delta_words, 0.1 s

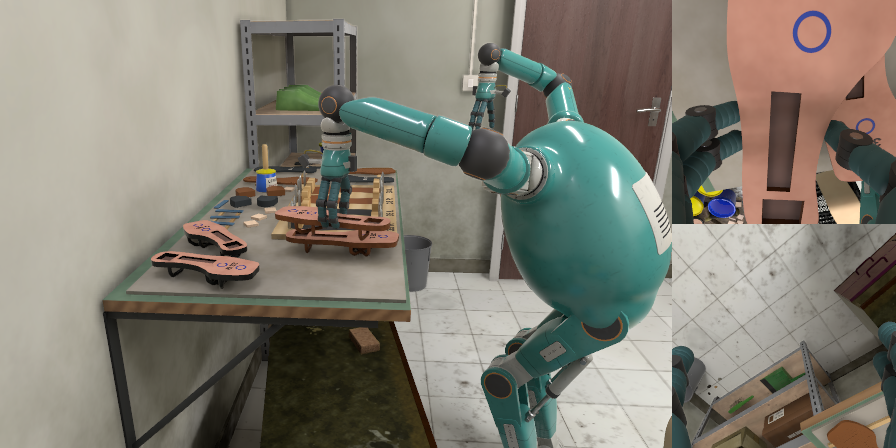R 502 273 1805, 0 100 0, -62 0 -78, 126, tips 0 -75 146, 12 74 147, -12 74 147. L -1 347 1054, -1 100 -1, 37 1 93, 54, tips 0 36 145, 12 -35 147, -12 -35 146. Base. Camera 466, 0 33 95, 100 1 0

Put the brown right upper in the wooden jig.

R down 1 L right 2 up 2 away 52 ccw 3 close 15t500467489i500527493m500526493 B500500500
